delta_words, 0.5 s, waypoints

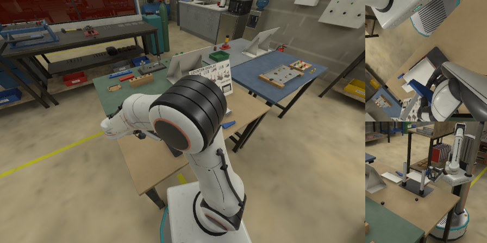R -52 531 460, 73 0 68, 10 99 -12, 14, tips 24 41 155, 25 88 156, 9 64 89, -14 61 80, -31 59 72. Base. Head -11 49. Camera 756, 0 76 65, 100 0 0

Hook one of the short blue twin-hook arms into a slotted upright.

R left 6 away 8 close 14t502514494i502487494m500500500r500500500l501499500 B500500500
